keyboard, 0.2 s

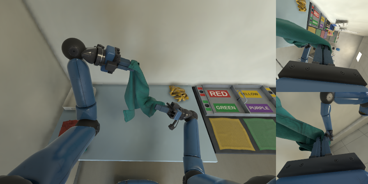R 96 543 361, -90 -43 4, 19 -48 -86, 7. L -25 342 430, 86 47 18, 47 -88 3, 7. Base. Head 0 50. Camera 963, 0 77 64, 100 0 0

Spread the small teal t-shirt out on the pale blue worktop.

R> d17 r16 s2 k7 q1 l2 x2 L> a10 f12 w5 k1 q1 x1
